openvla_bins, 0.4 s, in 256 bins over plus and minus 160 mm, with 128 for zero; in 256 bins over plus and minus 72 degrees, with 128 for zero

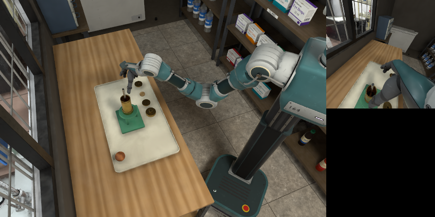R -173 -122 1051, -40 64 66, -36 -77 53, 94, tips 15 -9 124, 21 103 125, 5 95 126, -10 40 66, -21 39 59. Base. Camera 1861, -1 -59 -81

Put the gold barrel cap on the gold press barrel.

129 127 127 128 128 128 245 128 132 129 128 122 129 128 126 128 128 128 128 128 128 128 128 128 128
